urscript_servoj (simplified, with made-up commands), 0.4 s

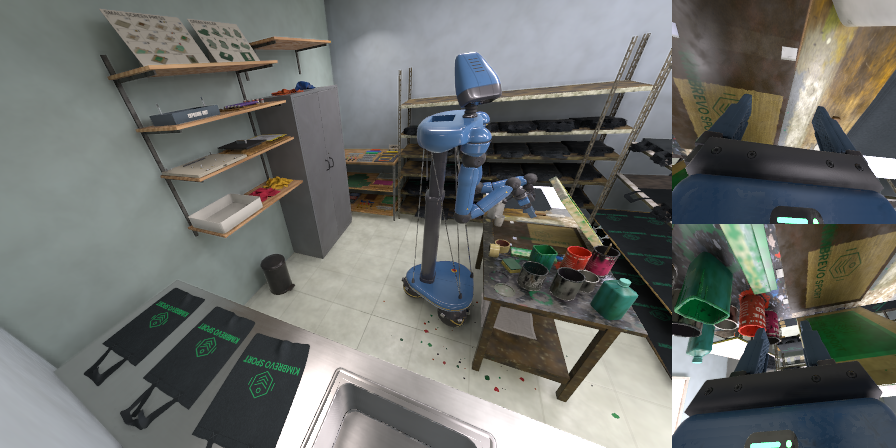R joints -28 -7 138 -16 -98 21, 437 -97 267, 59 0 -81, 0 100 0, 46. L joints 2 3 108 0 -106 -2, 464 231 130, 9 0 -100, 0 100 0, 86. Torso joints 749. Base. Camera 47 -1705 1116, -44 73 -52, 89 44 -13
right: servoj([-0.4842, -0.1296, 2.4116, -0.2795, -1.7030, 0.3653])
right: rq_move(130)
left: servoj([0.0408, 0.0504, 1.8894, -0.0005, -1.8501, -0.0390])
left: rq_move(23)
set_torso([0.749])
set_base([0.000, 0.000, 0.0000])

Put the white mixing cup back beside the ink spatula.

left: servoj([-0.1018, -0.1426, 2.1151, -0.0030, -1.9410, 0.0998])
set_base([0.000, 0.000, -0.0001])
